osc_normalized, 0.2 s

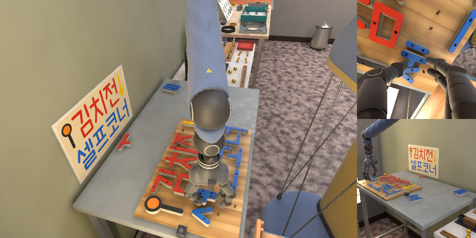R 624 229 56, -3 -1 -100, -100 -3 3, 44, tips 0 -32 177, 15 32 180, -15 38 178. Base. Camera 685 655 724, 4 -78 -62, -100 0 -5

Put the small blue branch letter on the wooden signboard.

[-0.001, 0.004, -0.021, 0.000, 0.000, 0.000, 0.61, 0.000, 0.000, 0.000, 0.000, 0.000, 0.000, 0.000, 0.000, 0.000, 0.000, 0.000, 0.000]
